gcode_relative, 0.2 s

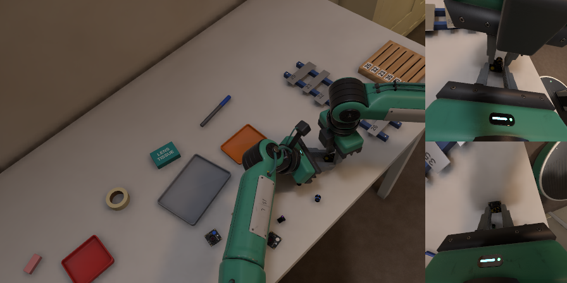R 630 -258 36, -1 0 -100, -95 31 1, 23. L 639 -240 19, -27 -77 -58, -95 32 1, 31. Camera 360 204 870, 51 -26 -82, -62 -77 -13

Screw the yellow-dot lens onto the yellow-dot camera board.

T1 G91 G1 X-0.5 Y0.1 Z0.8 A0.0 B0.0 C20.2 S28.5
T2 G91 G1 X0.0 Y0.0 Z0.0 A0.0 B0.0 C0.0 S22.8
